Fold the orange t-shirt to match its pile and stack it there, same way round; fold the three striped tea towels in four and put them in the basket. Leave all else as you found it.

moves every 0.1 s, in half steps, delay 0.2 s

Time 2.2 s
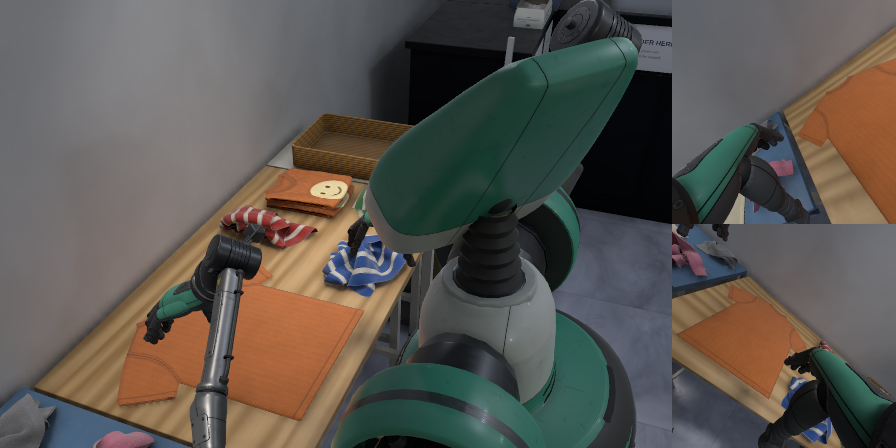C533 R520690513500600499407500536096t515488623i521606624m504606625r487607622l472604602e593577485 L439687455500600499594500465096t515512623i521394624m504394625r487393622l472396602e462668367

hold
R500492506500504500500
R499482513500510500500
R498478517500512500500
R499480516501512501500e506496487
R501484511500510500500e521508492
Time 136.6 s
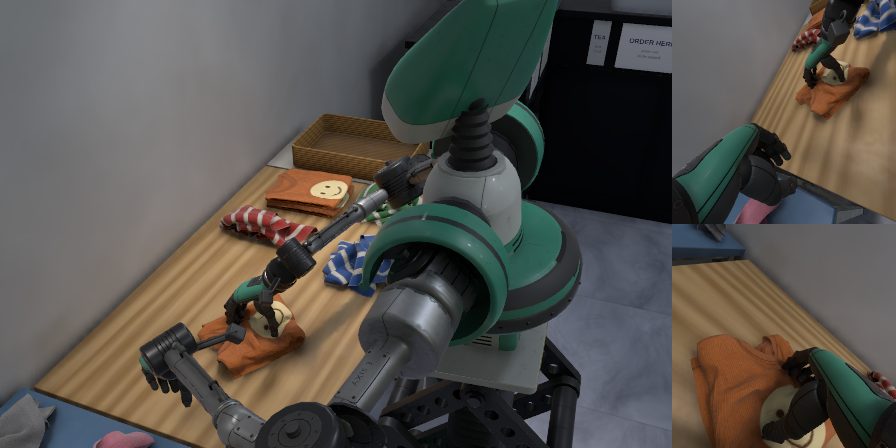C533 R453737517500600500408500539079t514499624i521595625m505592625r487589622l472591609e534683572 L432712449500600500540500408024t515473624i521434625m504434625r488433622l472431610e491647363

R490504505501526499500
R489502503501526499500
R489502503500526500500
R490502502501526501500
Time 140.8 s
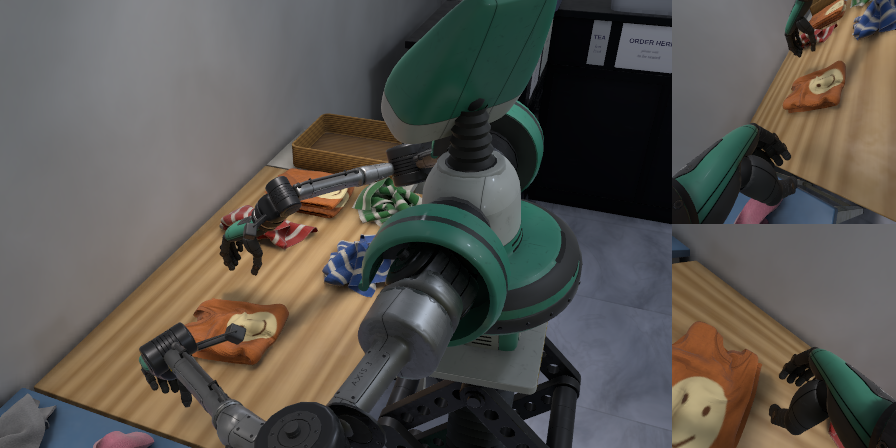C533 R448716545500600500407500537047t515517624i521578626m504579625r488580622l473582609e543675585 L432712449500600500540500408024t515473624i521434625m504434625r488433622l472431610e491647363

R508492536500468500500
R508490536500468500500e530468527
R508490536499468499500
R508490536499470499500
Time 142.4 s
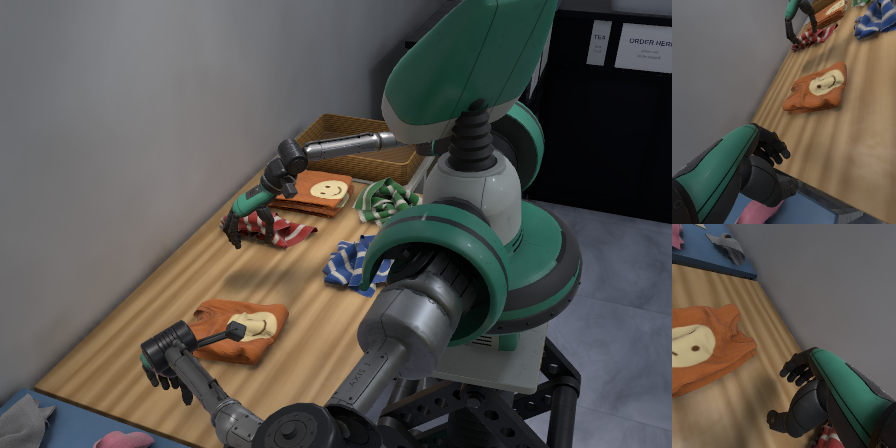C533 R450713561500600500401500483051t515514624i521580625m504580626r487581622l473582609e554665593 L432713453500600500541500409038t515479625i521427625m504427626r488426622l472424610e488650365

R485510478501496499500 L494508554e468522533
R485510478500496500500 L494508554500498500500
R486510477500496500500 L494510554
R485508478500496500500 L493508556501498501500
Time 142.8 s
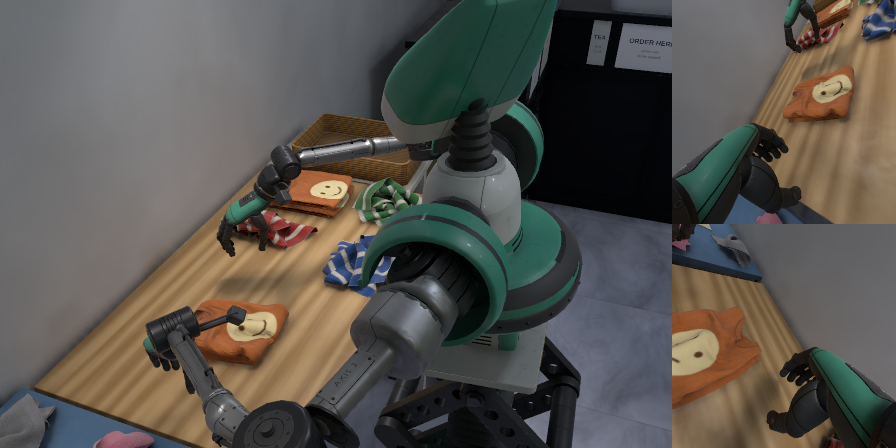C533 R447715556500600500402500481052t515514624i521580625m504580626r487581622l473582609e549667591 L430715464501600500542500409051t515486625i521420625m504420626r488419622l473417609e481655372

R485508478500496500500 L494508554500498503500
R485508478500496500500 L494508554499496501500
R485508478 L494508554
R485510478500496500500 L494510554
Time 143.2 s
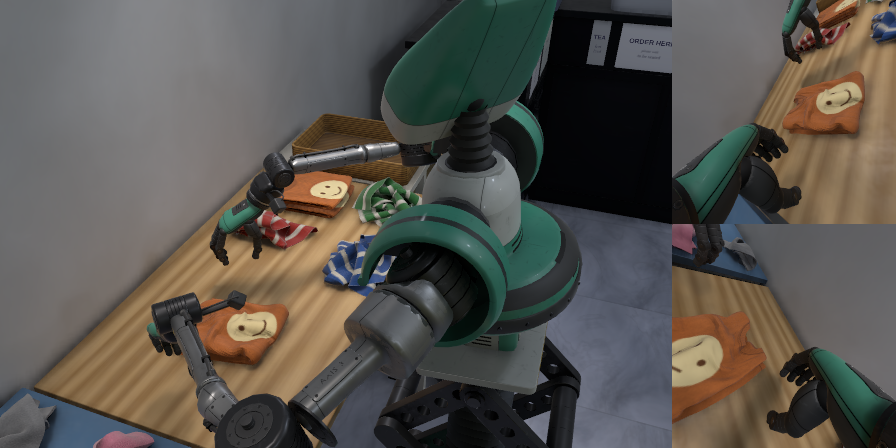C533 R444717552501600500403501478052t515514624i521580625m504580626r487581622l473582609e545669589 L428717476500600500543500410051t515486625i521420625m504420626r488419622l473417609e476661381

R485510478500496500500 L494510554501498501500
R484510475500496500500 L494510554
R484512475500496500500 L494510554501496501500
R482516473499494501500 L494514551500494500500
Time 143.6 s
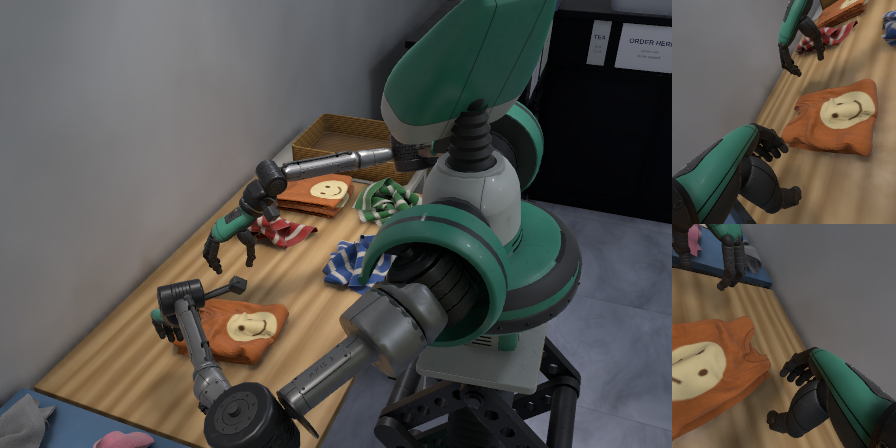C533 R440719547501600500403501475052t515514624i521580625m504580626r487581622l473582609e541671586 L427719488500600500545500411051t515486625i521420625m504420626r488419622l473417609e471666391

R479520470500494503500 L494520551500494500500
R479522470501494501500 L494522551501494501500
R480522471500494500500 L496522550501494501500
R480522471500496500500 L497522545e491510546
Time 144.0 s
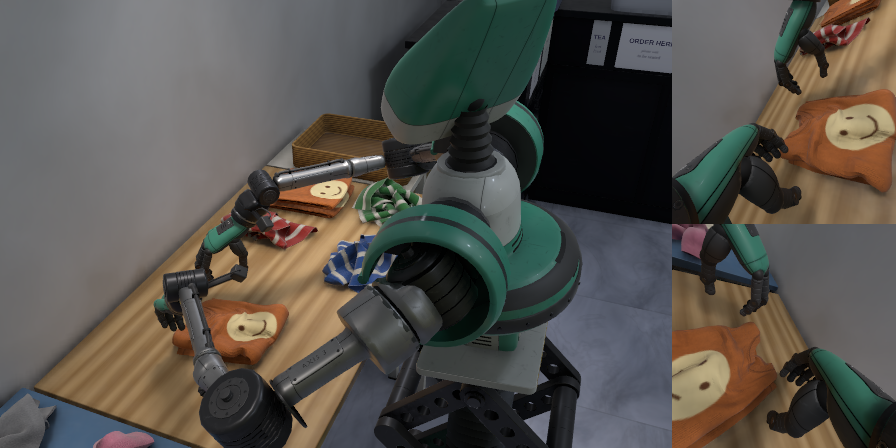C533 R436723541500600500404500471052t515514624i521580625m504580626r487581622l473582609e536673582 L425723499501600500549500413051t515486625i521420625m504420626r488419622l473417609e468670401

R483526474500496500500 L497526543500496500500e494508543
R491532484 L497532527
R498536496 L500536508
R500530500 L500530500
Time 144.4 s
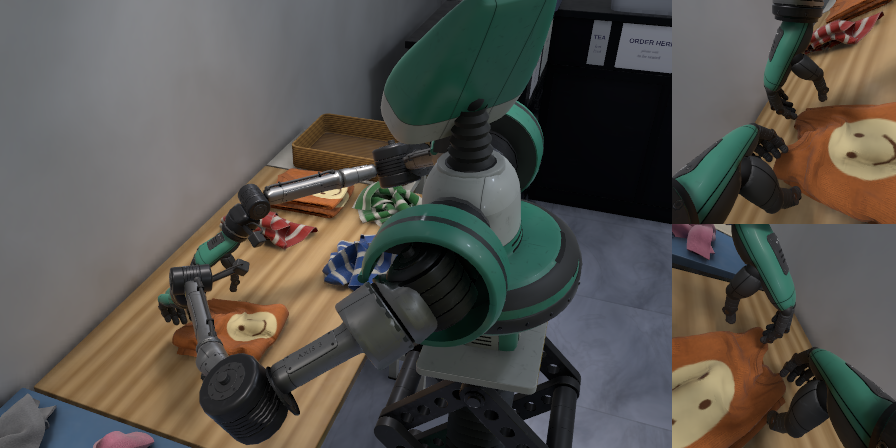C533 R432728535501600500405501468052t515514624i521580625m504581626r487581622l473582609e532676577 L424728509501600500551500414051t515486625i521420625m504420626r488419622l473417609e467672410

R500522500 L501522499
hold
hold
R500498500 L500500500
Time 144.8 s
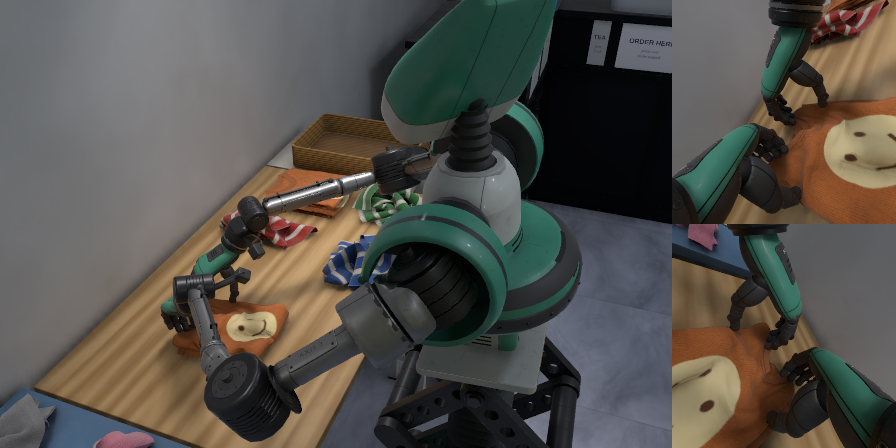C533 R432735535501600500405501468052t515514624i521580625m504581626r487581622l473582609e532677576 L424734509501600500551500414051t515486625i521420625m504420626r488419622l473417609e468674411

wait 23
R501498499 L501498499
R504496498 L504496498
R505494497 L505494497
R508494497 L508496497
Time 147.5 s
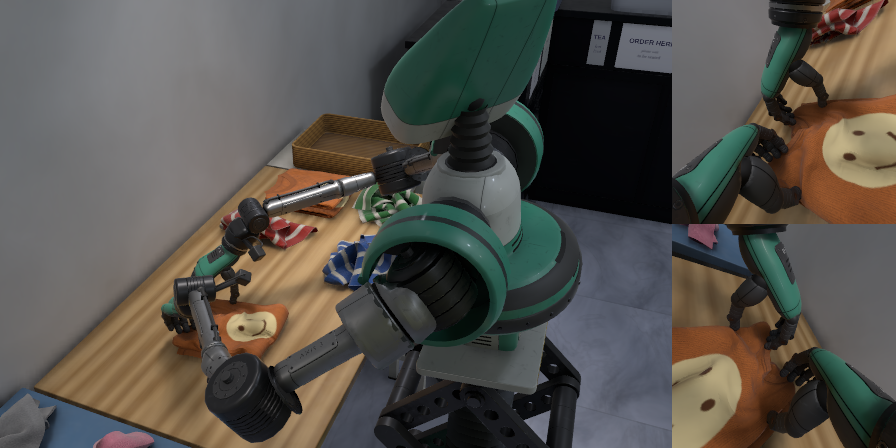C533 R432734535500600500405500468052t515514624i521580625m504581626r487581622l473582609e532677576 L425734509501600500552500414051t515486625i521420625m504420626r488419622l473417609e468674410

R508500497e503494505 L508502497
R505506497 L505508497
R501508499 L503510500
R501512499 L501510499
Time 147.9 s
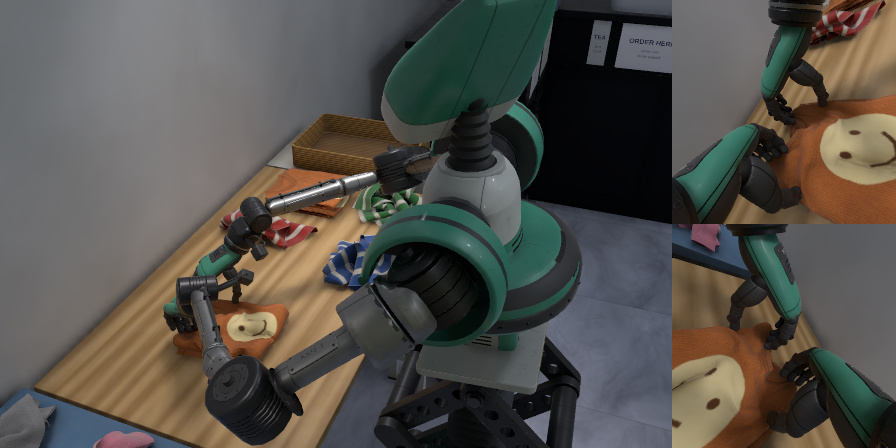C533 R434734534500600500405500468052t515514624i521580625m504581626r487581622l473582609e533677577 L426734509500600500551500414051t515486625i521420625m504420626r488419622l473417609e469674409

R500508500 L500506500
R500504500 L500504500
R501502501
Lm501499500
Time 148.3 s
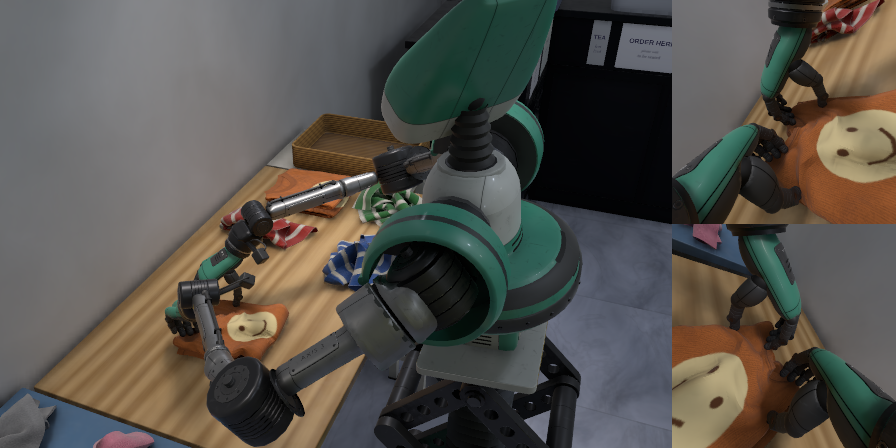C533 R434736534500600500405500468052t515514624i521580625m504580626r487581622l473582609e533677577 L426736508500600500551500414051t515486625i521420625m504420626r488419622l473417609e469675410

hold
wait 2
R500500500t500501500i500499500m500499500r500499500l500499500 L500502500t500499500m500501500r500501500l500501500
R500504500 L500504500i500501500
R500506500 L500506500
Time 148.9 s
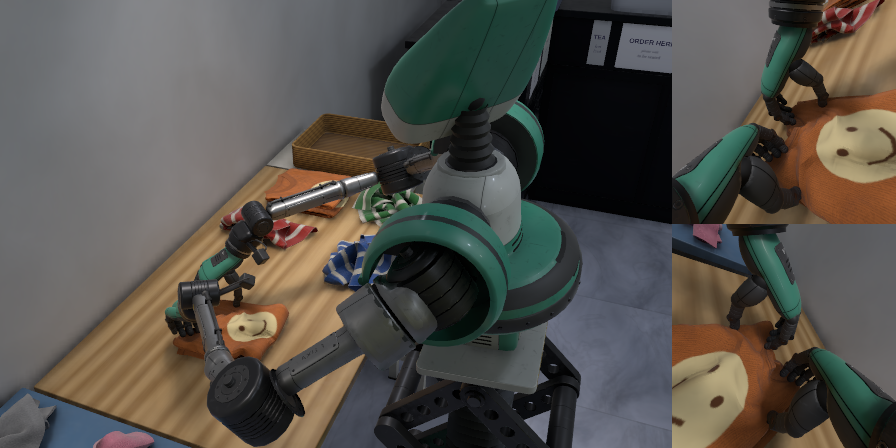C533 R434736534500600500405500468052t515514624i521580625m504581626r487581622l473582609e533677577 L426736508500600500551500414052t515487624i521420625m504419625r488419622l473417609e469675410

R500508500 L500508500m500501500
R500508500 L503508500
L503508500
R503508500 L500508500
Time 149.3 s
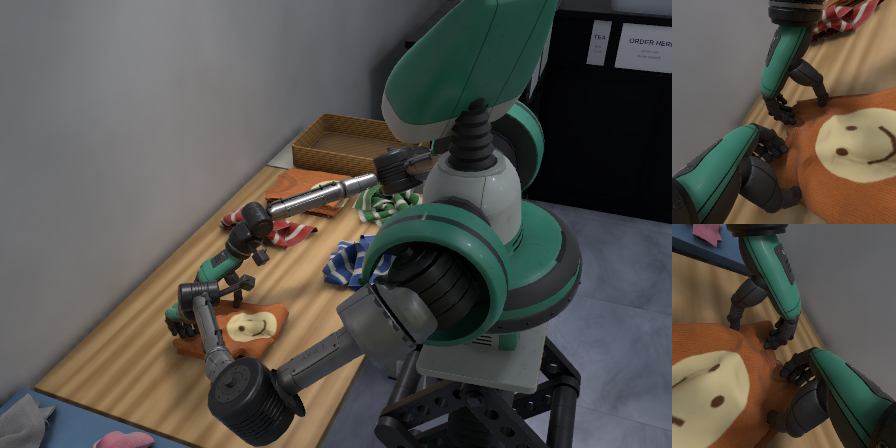C533 R434737534500600500405500468050t515514624i521580625m504580625r488580622l473582609e533678576 L426737508500600500552500414050t515486624i521421625m504420625r488420622l473418609e469675410

Lm500501500
Ri500499500 L501508499
R500508500t501500500m501499500 Li500499501
hold
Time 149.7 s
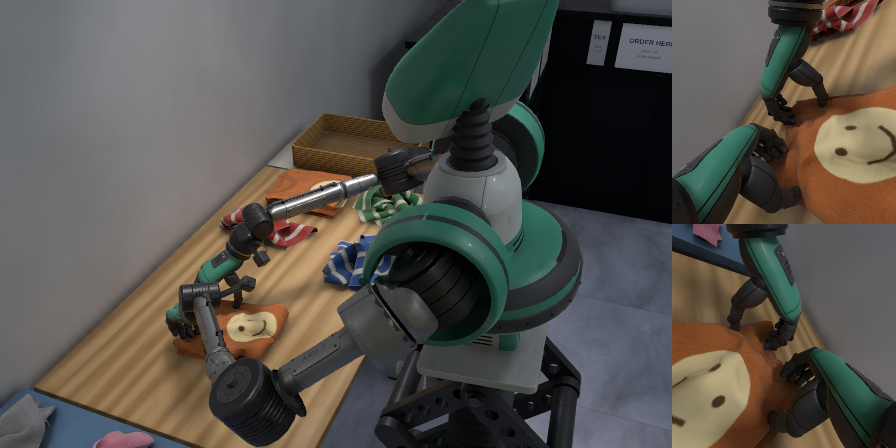C533 R434737534500600500405500468050t515514624i521579625m504579625r488580622l473582609e533678576 L426738509500600501551501414050t515486624i521421625m504421625r488420622l473418609e469675410

hold
R501510501t501501500r500497500l500497500 L500510500t500499500i500501500r500503500l500503500
Rt501514498i500493499m500496499r500494500l500494500 Lt501487499i500507499m500503500r500507500l500507500
Rt502526495i500487498m500493498 Lt502477496i500512498m500506500
Rt502532492i500483497m500491498r500495500l500496500 Lt502473494i499514497m500507499r500505500l500505500
Rt502526492i500484497m500491499r500495500l500495500 Lt501480495i499513498m500508499r500506500l500505500
R500508500t501511497i500490498m500493500r500493500l500494500 Lt500493499i500508499m500507500r500507500l500506500
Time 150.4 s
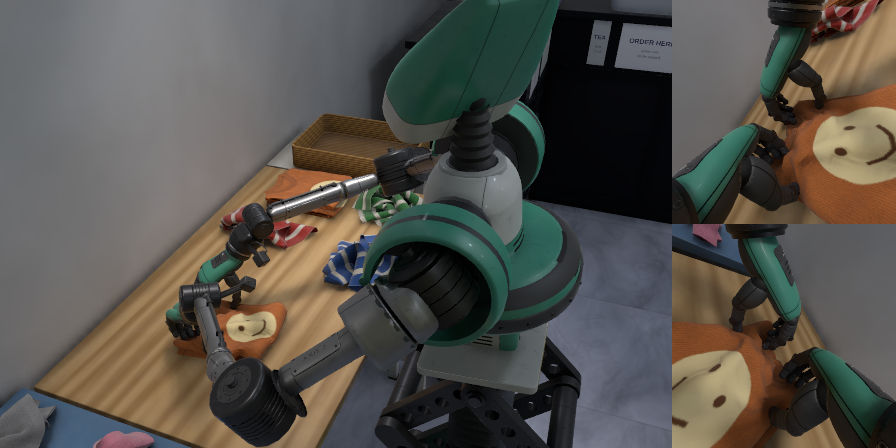C533 R434737534500600500405500468029t516529622i521572624m504574624r488575622l472576609e533678576 L426738509500600501551501414030t516472623i521429625m504424625r488426622l473424609e469676410

Rt500498502i500495500r500493500l500493500 Lt499503501i500503500r500507500l500506500
R503508500t499494504i500497501m500497501r500494500l500494500 L500508497t499506502i500501500r500506500l500506500
Rt499494503i500498501 Lt499505502
Rt499492503i500501501m500500501r500501500l500501500 L500510497t499506502i500498501m500501501r500499500l500500501
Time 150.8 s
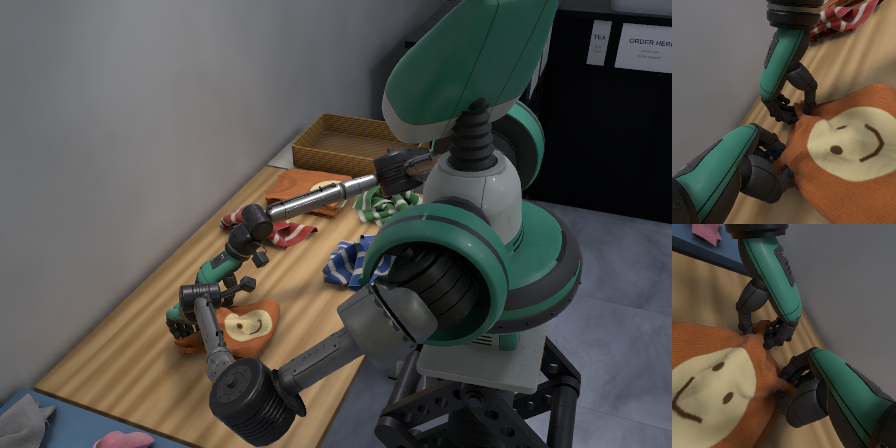C533 R433738534500600500405499468012t517540620i521565624m504568624r488567622l472569609e533678576 L426738509500600501551501414015t516463621i521436624m504430624r488433622l473431609e469676410

R501510501t499488502i500505501m500503501r500505500l500505500 Lt499509502i500495501m500498501r500495500l500494501
Rt499487502i500507501m500504501r500507500l500507500 Lt500511502i500493501m500497501r500493500l500492500
Rt499488502i500508501m500504501 Lt500510501i501493501
Rt499490502i500507501m500504501 Lt500508501i501493501m500497501
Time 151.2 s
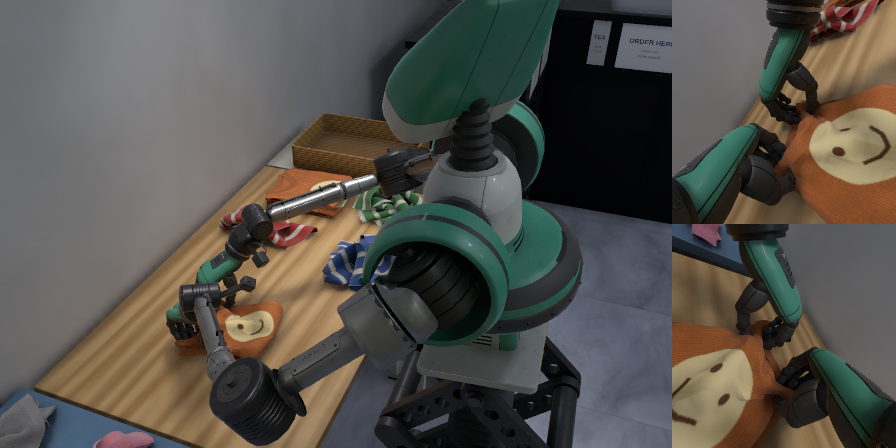C533 R433737534499600500405499468021t516531623i521566625m504568625r488568622l472570609e533678576 L426738509500600501551501414024t515471623i521434625m504430624r488432622l472430610e469676411

Rt499491501i500506501m500504501 Lt500506501
Li500495501m500497502
Rt499500500i500501500m500501500r500496500l500497500 Lt500498500i500501500m500501501r500502500l500503500
R501510501t501510499i500496499m500498500r500494500l500494500 L499510499t501489498i500504499m500500501r500505500l500505500
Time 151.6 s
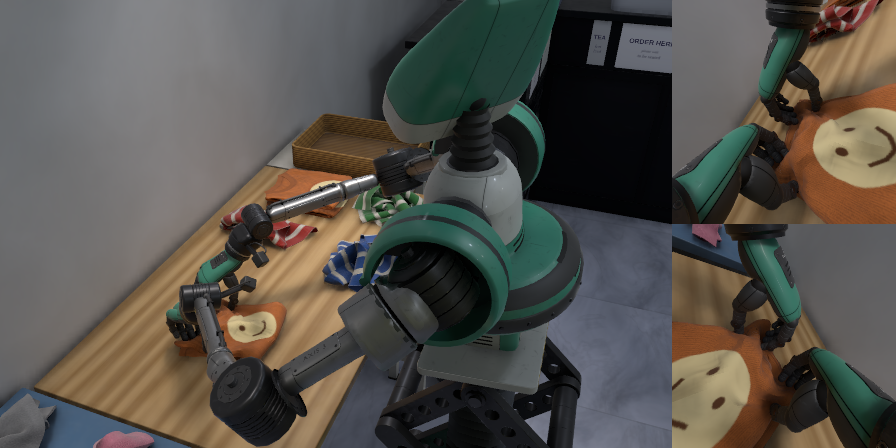C533 R433737534500600500405500468034t515522624i521572625m504572625r488572622l472574609e533678576 L426738509500600501551501414036t515480625i521429625m504429624r488428622l472426609e469676411

Rt502520496i500491498m500496499 Lt502478495i500510498m500503500l500505500
Rt503528492i500486497m500493499 Lt503470491i499514497m500506499
Rt503530488i499484496m500492498r500498500 Lt503471489i499515496m500507498r500503500l500503500
Rt502521491i499486496m500492498r500497500l500498500 Li499513496m500508498r500504500l500504500
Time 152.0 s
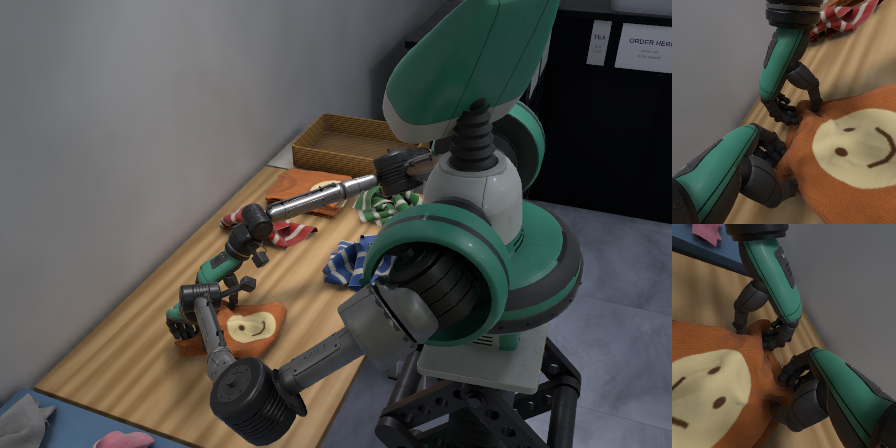C533 R433738534500600500405500468021t516532623i521567624m504569624r488567622l472568609e533678576 L426738509500600501551501414020t516467622i521434624m504431624r488432622l472430609e469676411

R501508501t502519492i499486496m500492498r500497500l500497500 L498510496t502483492i500514495m500508498r500504500l500504500
Rt502517492r500497500 Lt502485493i500514496m500507499r500504499l500504500
Rt502520490i500484495m500492498r500497500l500497500 Lt502483492i500515495m500507499
R501510501t502521489i500483494m500491497r500496500l501497500 L500510497t502481491i499516495m500508499r500504499l500503500
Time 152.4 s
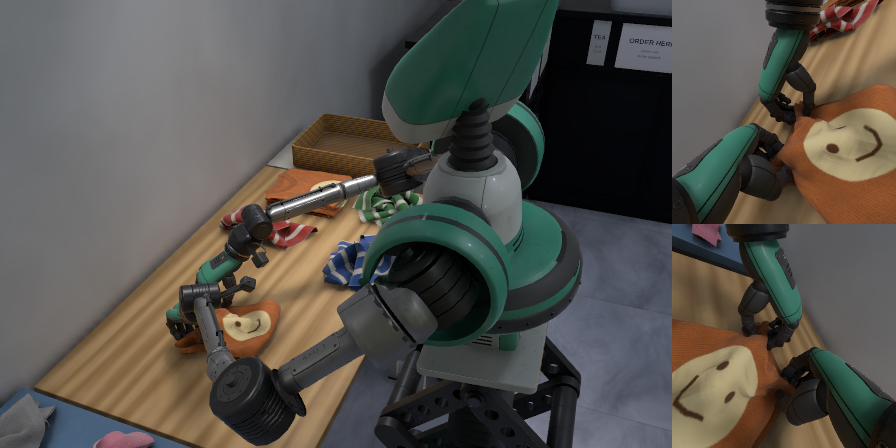C533 R433738534499600500405499468007t517543620i520564624m504566624r487564622l472565609e533678576 L426738510500600501551501414004t517456619i521437624m504436623r488436622l472435609e469676411

R499510501 Li499517494
Rt502522489i499483494m501491497 Lt502480490m501508498r500504500l500502500
Rm501491498l500499500 L498512496t502479490i499518494m501509498l500502500
Ri499482494r500498499 L497512497r500503500
Rl500499500 Lt502479489
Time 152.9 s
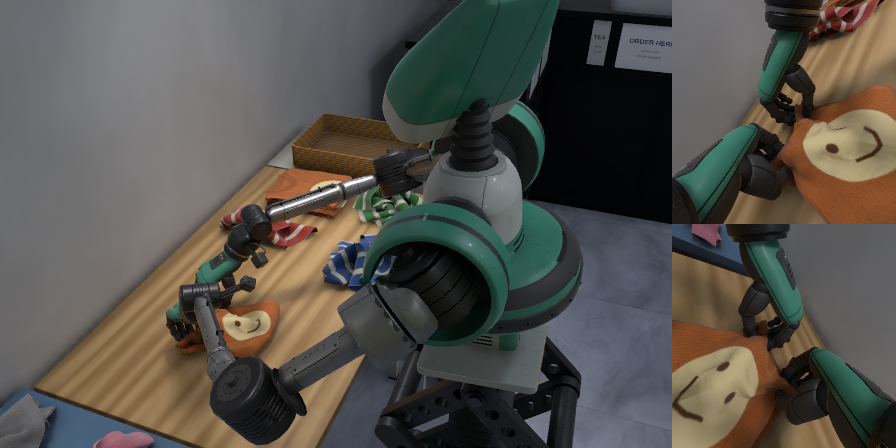C533 R433738534499600500405499467006t517542621i521563624m504564624r487562622l473563609e532678575 L426738510500600501551501414004t517456620i521437624m504437624r487439622l472438609e469676411

Rt502523488m500490497r500497499l500499500 L500510497t502478488i499519493m500509497r500503500l500502500
Rt502524488i499481494l500498500
hold
R501512501 Lt503477488r500503499
Rt503525487i500481493m501490497r500497500l500499500 Li500520493m501509497
R500510503
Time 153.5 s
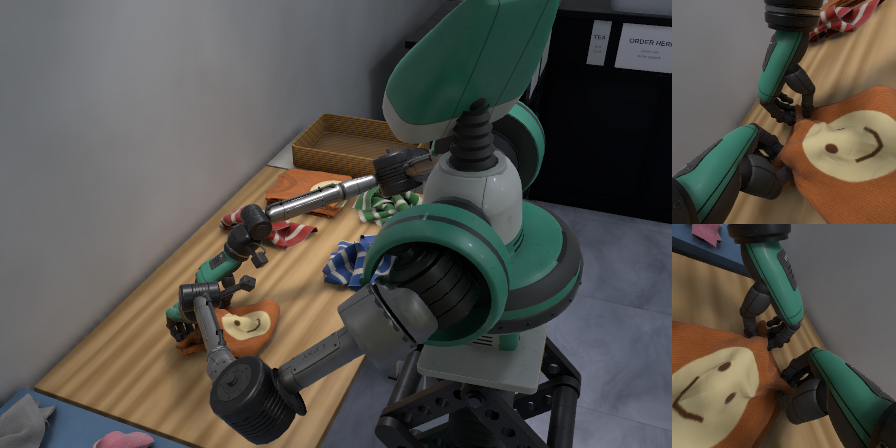C533 R433738533499600500405499467006t517542621i520562625m503563625r487560622l472560609e532678575 L426738510500600501551501414003t516456621i520438625m504438624r487441622l472441609e469676411

hold
Rt502526487i500481493 Lt503476488m500510497l500501500
Rm501490496 L498512496i500520492
Rl500499500 Lr500503499
Ri499480492 Lt503475487i500521492l501501500
Rr501497499
Lm501510496
R503508503 L498508496
R503502503 L500502494
R504494501 L501494496r501503500
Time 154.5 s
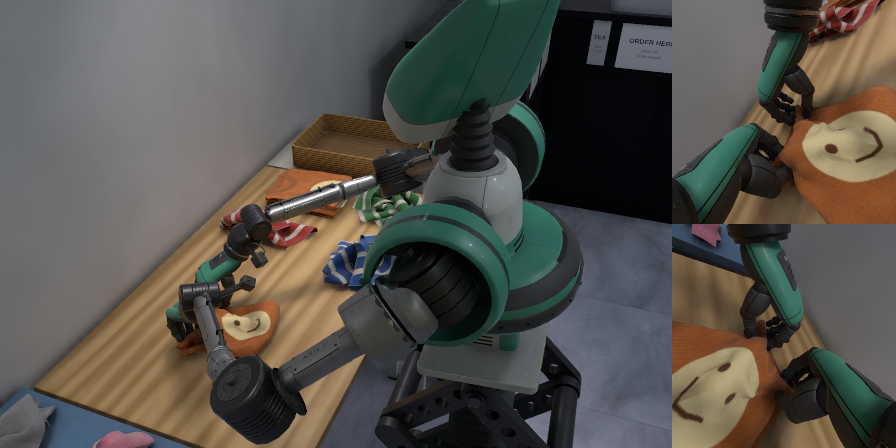C533 R433737533500600500405500467006t517542622i520562625m504563625r488558622l472558609e532678575 L426738510500600501551501414003t516456621i519438626m504438625r487442622l473443609e469676411

R506484500 L501486496
R504476498t502527486m501490496 L503478497
R504472498 L505472497m501510496
R504474498 L504474498l500501500
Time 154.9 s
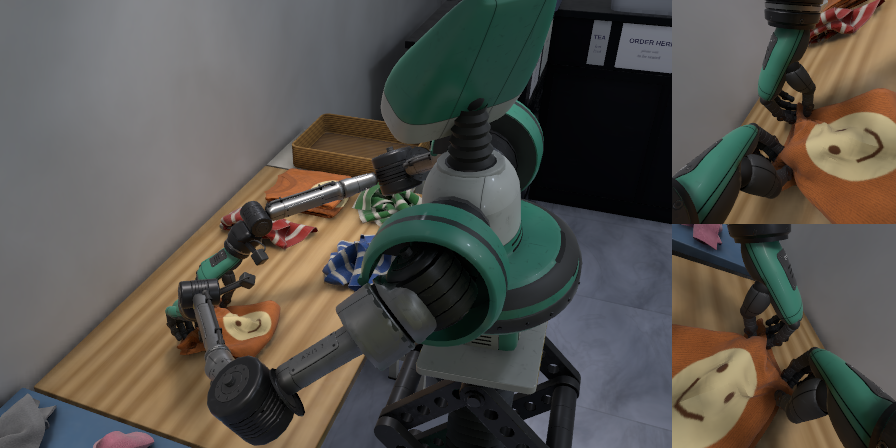C533 R434735533500600500405500468005t517542622i520563625m504561625r488557622l472558609e533677577 L426735509500600500551500414003t516456621i519438626m504439625r488444622l473443609e469675410

R503478500 L504478498
R501484499 L503484500i501522491
R501488499 L503486500t503474486
R501492499
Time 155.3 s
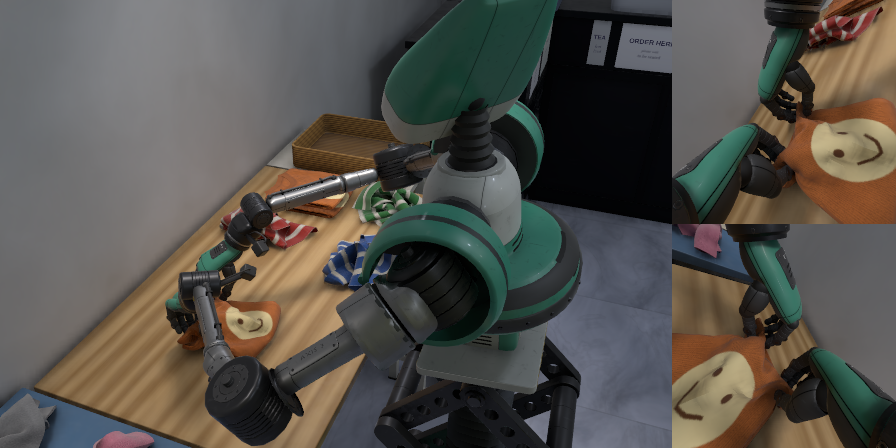C533 R434730533500600500405500468005t517542622i520563625m505561625r488557622l472558609e533676578 L427730509500600500551500414002t517456621i520438626m504439625r488444622l473443609e468673409

hold
L500500500m500510496
hold
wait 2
Lm501510496r500502499
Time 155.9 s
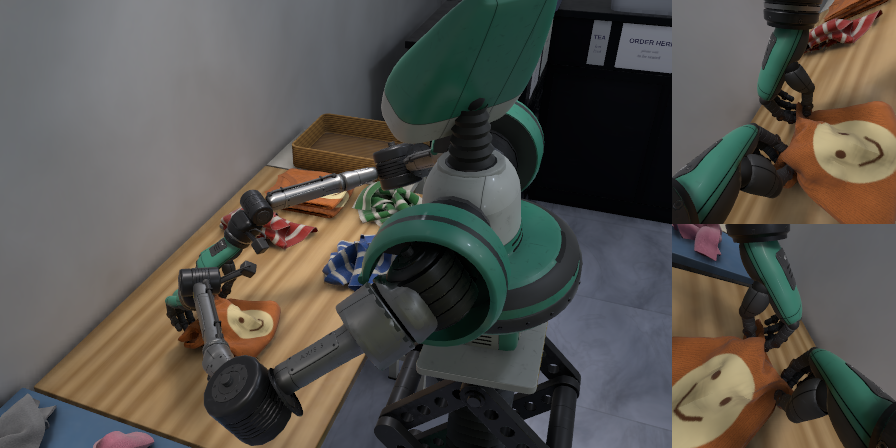C533 R434729533500600500405500468005t517542622i520563625m505561625r488557622l472558609e533676578 L427729509500600500552500414002t519456621i524438626m504440625r487445622l473444609e468673409

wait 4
R503490500 L503488497
R507476498 L505476497
R511462497 L508460497
R514452496 L512450495
R514448496 L514446494
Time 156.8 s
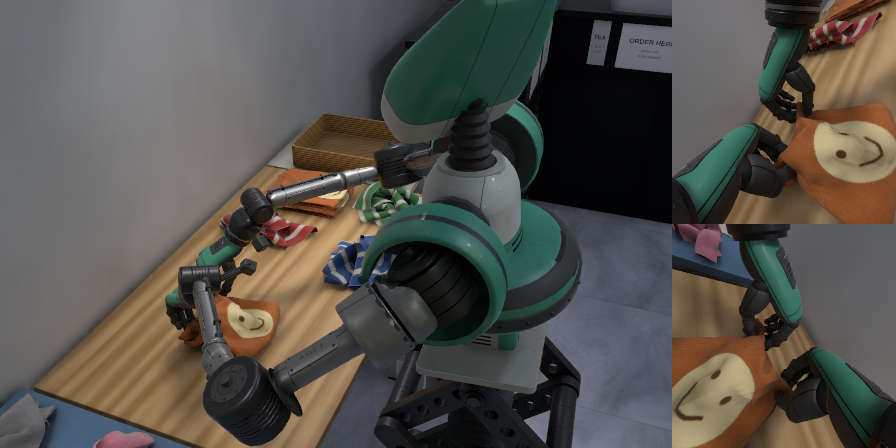C533 R436724533500600500405500468005t517542622i520563625m505561625r488557622l472558609e534674579 L428725508500600500552500414002t519456621i524438626m504440625r487445622l473444609e468672407

R514448496 L512448492
R514448496 L512446495
R514446496l500499500 L511446494
R511446497 L510446495
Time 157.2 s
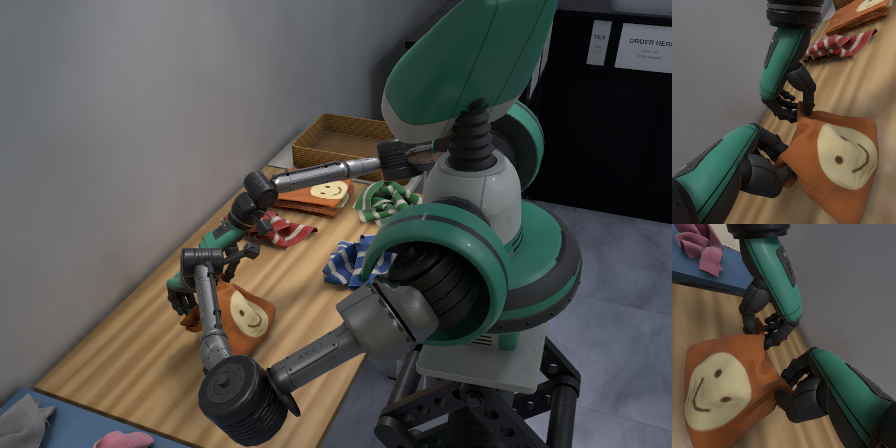C533 R438715532500600500405500468005t517542622i520563625m505561625r488557622l472558609e535671582 L431715507500600500552500414002t519457621i524438626m504440625r487445622l473444609e467668405

R510446495 L508446497e490476496
R508446497e495476512 L505446497e489474498
R507446498 L505446497
R506446500 L505446497
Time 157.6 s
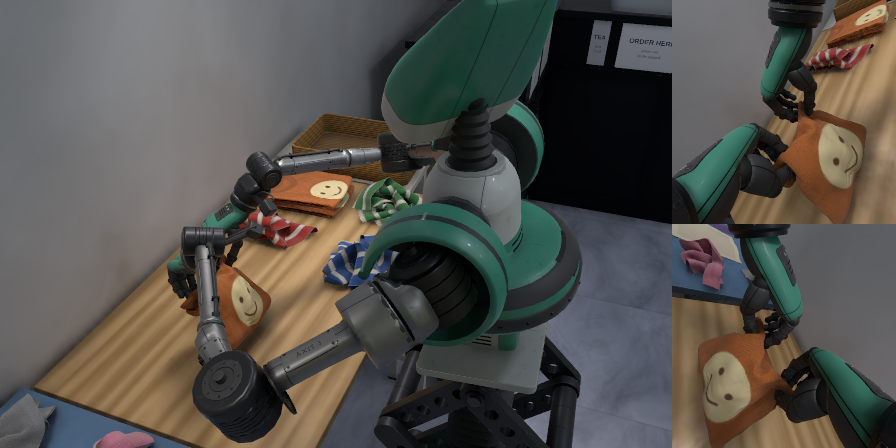C533 R441703531500600500405500468005t517542622i520563625m505561625r488557622l472558609e534667584 L433703506500600500552500414002t519457621i524438626m504440625r487445622l473444609e465664403

R506446500 L505444497
R504444498 L505444497499500501500
R505444497 L504446498
R505450497 L504450498
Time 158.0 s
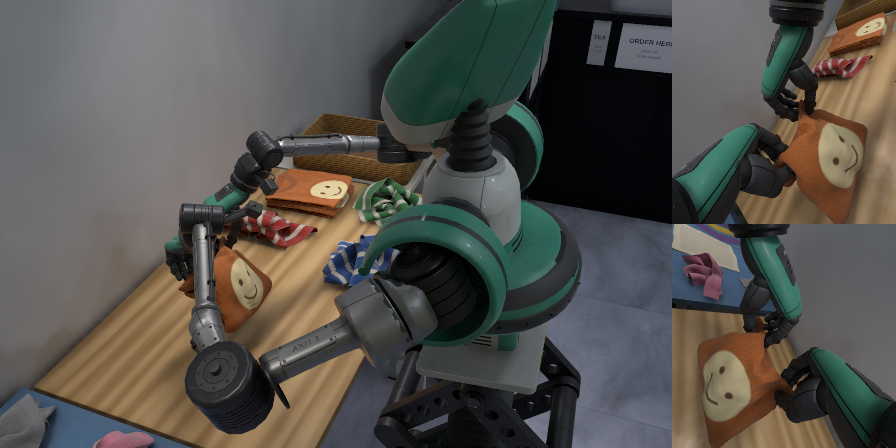C533 R442690531500600500405500468005t517542622i520563625m505561625r488557622l472558609e533663585 L434690506500600500552500414002t519457621i524438626m504440625r487445622l473444609e463660404

R504458498 L504458498
R503468500 L503468500
R503476500 L503478500
L501488499
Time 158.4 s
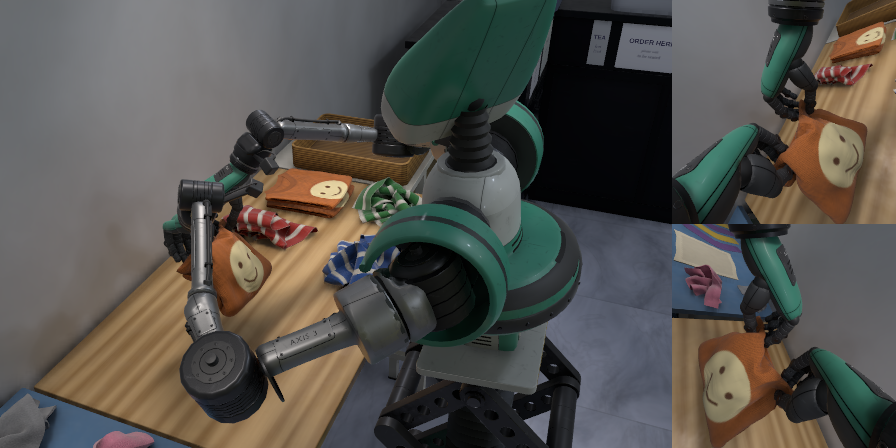C533 R443681531500600500405501468005t517542622i520563625m505561625r488557622l472558609e531660586 L434681506500600500552500414002t519457621i524438626m504440625r487445622l473444609e462656405

hold
R500500500
hold
hold
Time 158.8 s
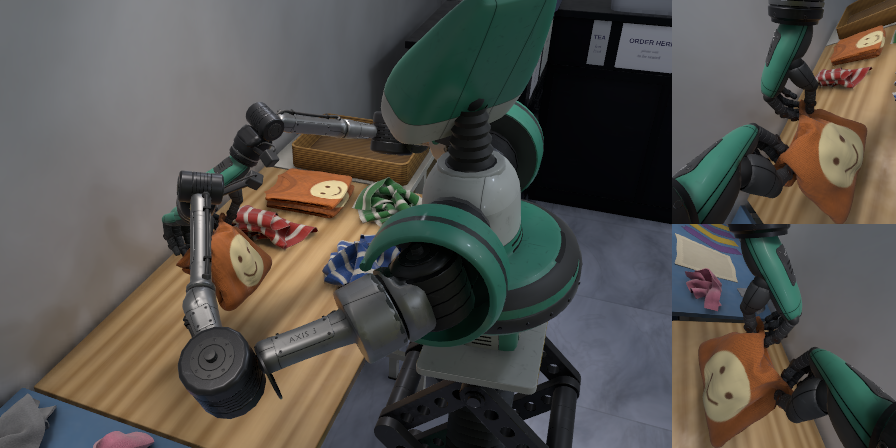C533 R443680531500600500405501468005t517542622i520563625m505561625r488557622l472558609e531659586 L435680505500600500552500414002t519457621i524438626m504440625r487445622l473444609e462656405

hold
hold
hold
hold
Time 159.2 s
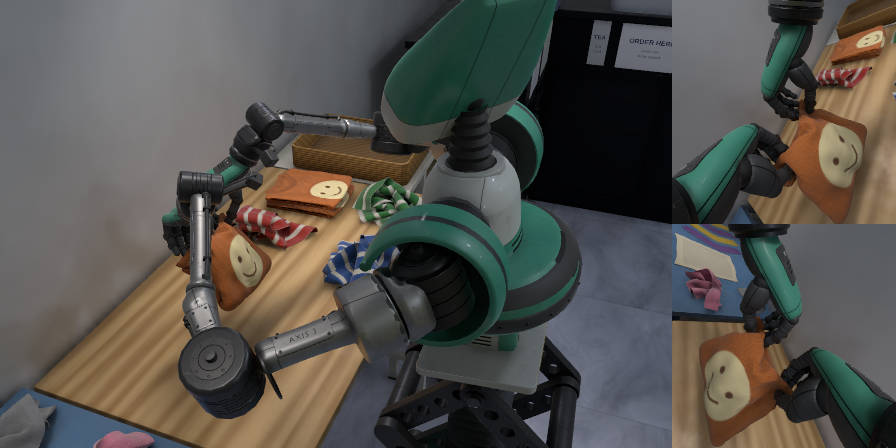C533 R443680531500600500405501468005t517542622i520563625m505561625r488557622l472558609e531659586 L435680505500600500552500414002t519457621i524438626m504440625r487445622l473444609e462656405

hold
hold
hold
hold
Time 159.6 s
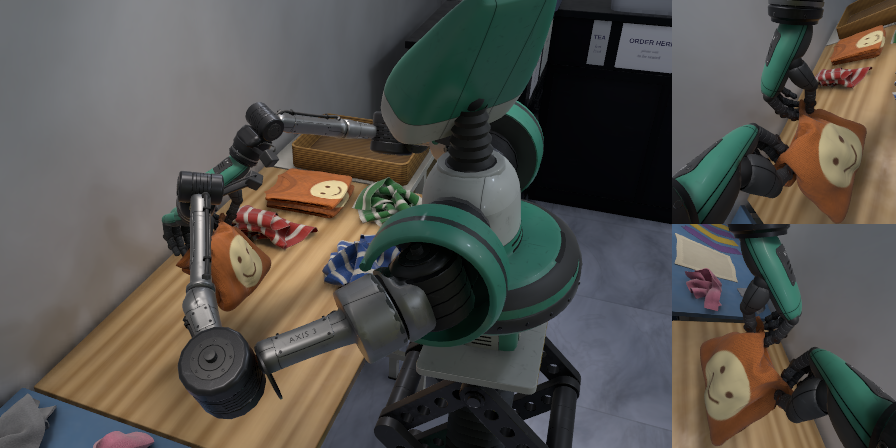C533 R443680531500600500405501468005t517542622i520563625m505561625r488557622l472558609e531659586 L435680505500600500552500414002t519457621i524438626m504440625r487445622l473444609e462656405

hold
hold
hold
B500498500
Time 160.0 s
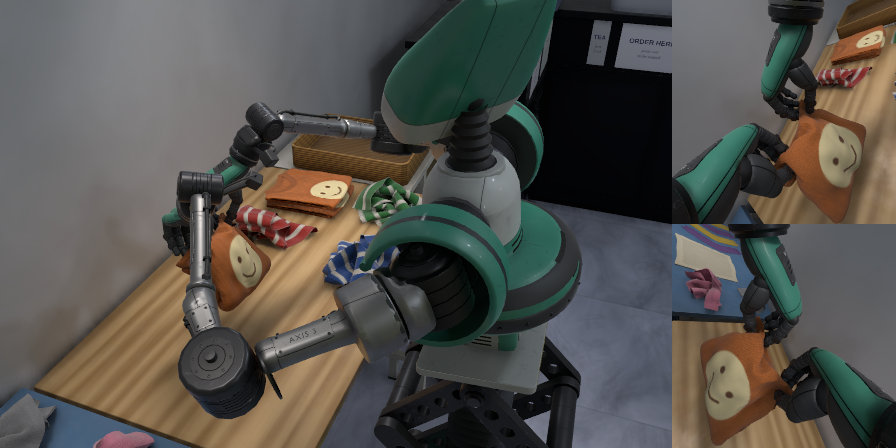C533 R443680531501600500405501468005t517542622i520563625m505561625r488557622l472558609e531659586 L435680505500600500552500414002t519457621i524438626m504440625r487445622l473444609e462656405

B500493500
B499485500
B499476500
B499468500
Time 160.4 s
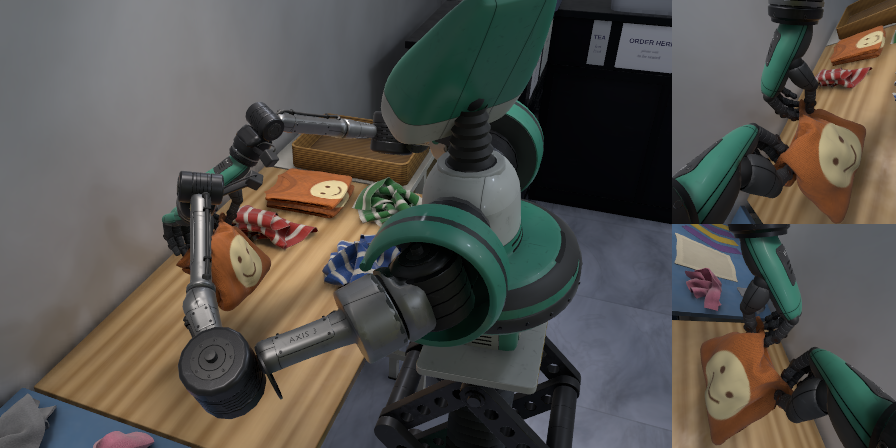C533 R443680532501600501405501468005t517542622i520563625m505561625r488557622l472558609e532659588 L435680506500600500552500414002t519457621i524438626m504440625r487445622l473444609e463656407

B499461500
B498455500
B498450500
B498446500
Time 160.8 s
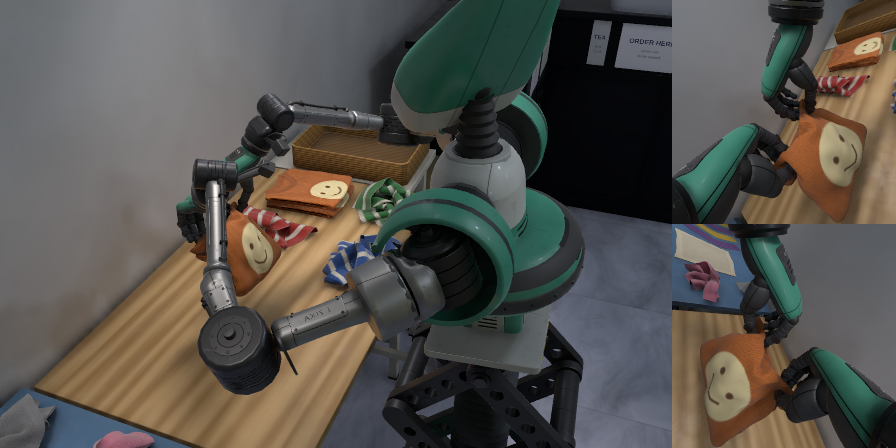C533 R449680546501600500405501468005t517542622i520563625m505561625r488557622l472558609e538659603 L441680520500600500552500414002t519457621i524438626m504440625r487445622l473444609e470656422

B498443500
B497441500
B497440500
B498440500
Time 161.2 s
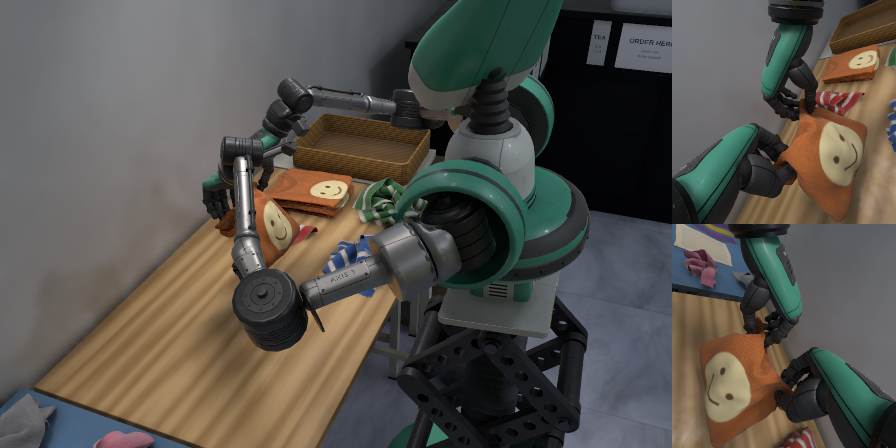C533 R459680568501600500405501468005t517542622i520563625m505561625r488557622l472558609e548659625 L450680542500600500552500414002t519457621i524438626m504440625r487445622l473444609e479656445

B498441500
B498443501
B498447501
B498452500
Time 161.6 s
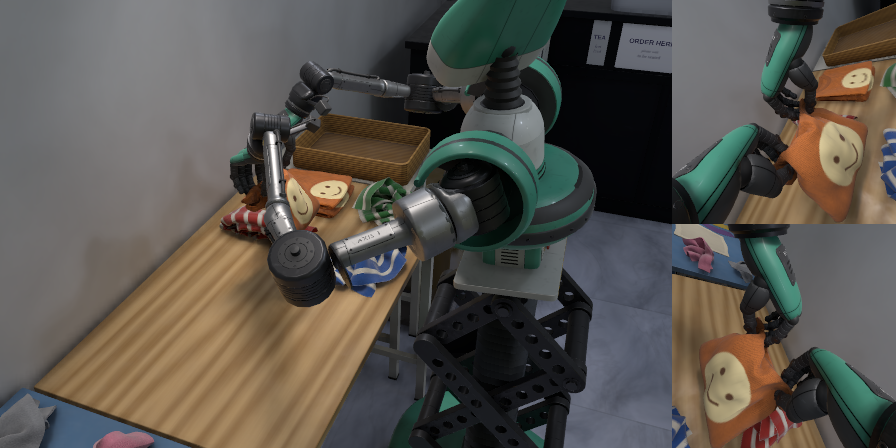C533 R469680592500600500405501468005t517542622i520563625m505561625r488557622l472558609e558659649 L461680566500600500552500414002t519457621i524438626m504440625r487445622l473444609e489656468

B498457499
B498463500
B499471500
B499479500
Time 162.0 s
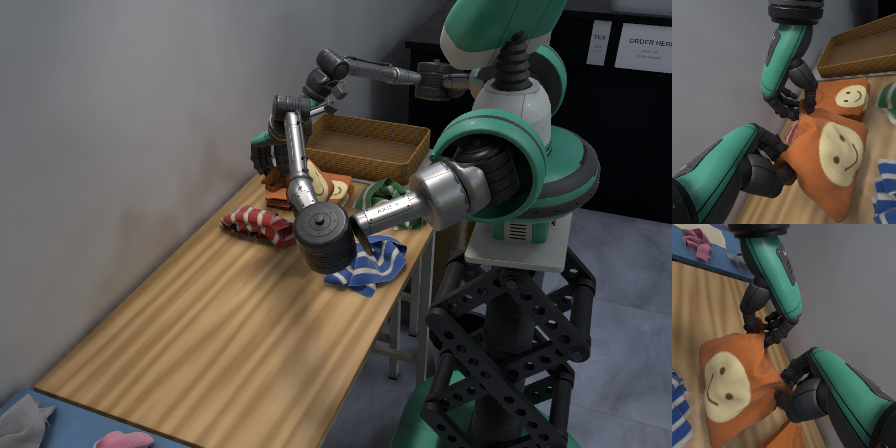C533 R477680610500600500405500468005t517542622i520563625m505561625r488557622l472558609e565659666 L469680585500600500552500414002t519457621i524438626m504440625r487445622l473444609e497656485

B500487500
B500494500
hold
hold
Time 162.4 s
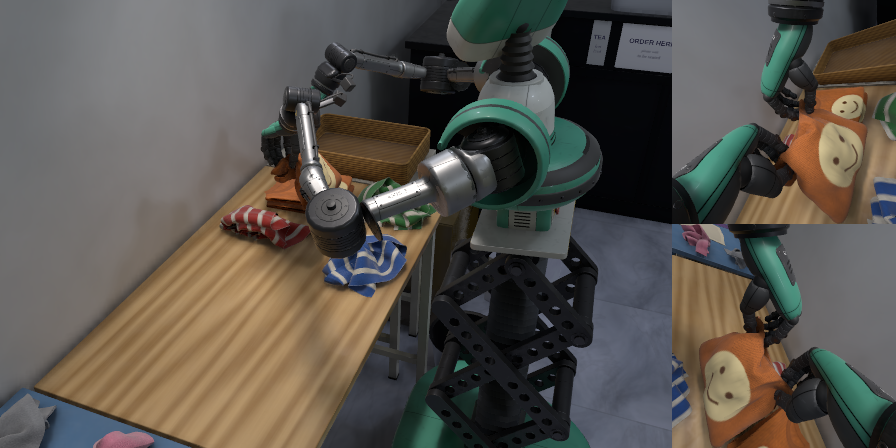C533 R480680618500600500405500468005t517542622i520563625m505561625r488557622l472558609e568659672 L472680592500600500552500414002t519457621i524438626m504440625r487445622l473444609e499656491

hold
hold
hold
hold
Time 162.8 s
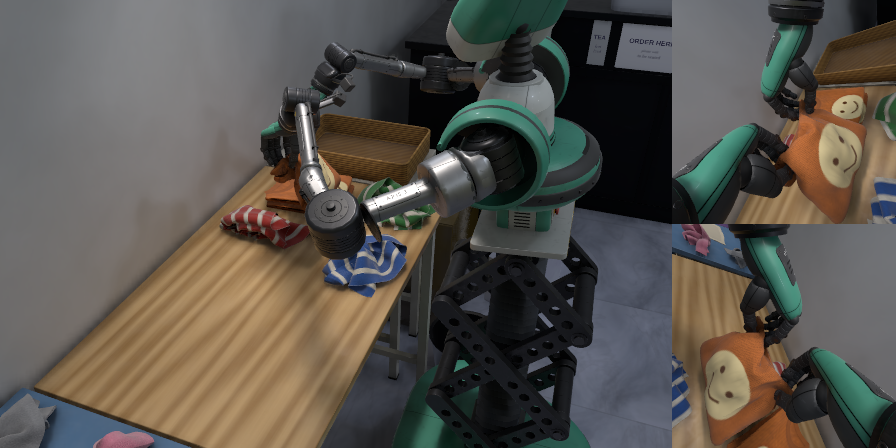C533 R480680617501600500405501468005t517542622i520563625m505561625r488557622l472558609e568659672 L472680592500600500552500414002t519457621i524438626m504440625r487445622l473444609e499656491

R500500500 L500500500
R502502510 L502500510
R503504524501500501500 L503502524501500501500
R502506540502500504500 L502506540500500503500
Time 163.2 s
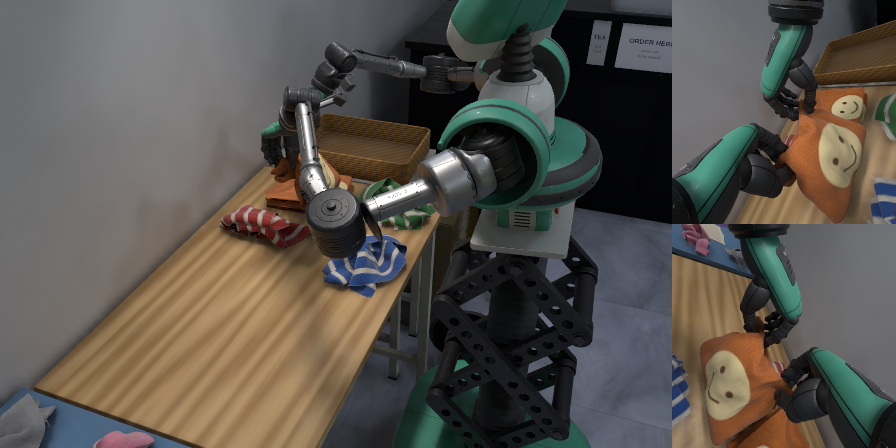C533 R480680618500600500405501467005t517542622i520563625m505561625r488557622l472558609e568659672 L472680592500600500552500414002t519457621i524438626m504440625r487445622l473444609e499656492

R501508550 L504508549502498504500
R503508554500498503500 L504508555502498504500
R503508554502498504500 L503508554502500504500
R503508554 L503510554502500504500
